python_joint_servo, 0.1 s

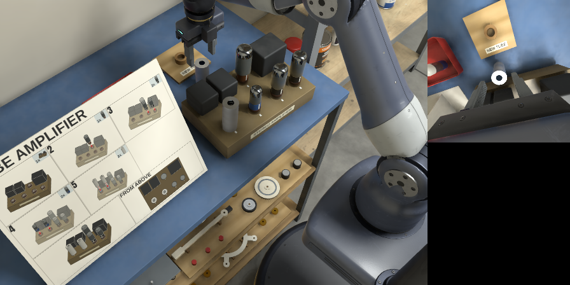R joints -3 47 60 0 73 9, 617 30 115, 0 0 -100, -10 -100 0, 58. Torso joints 460. Base. Camera 22 586 910, 40 -40 -82, -71 -70 0
arm.servo_j([-0.052, 0.818, 1.049, 0.003, 1.278, 0.148])
arm.gripper.move(0.058)
torso.move(0.460)
base.move(0.000, 0.000, 0.000)

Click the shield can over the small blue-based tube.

arm.servo_j([-0.052, 0.822, 1.052, 0.003, 1.270, 0.148])
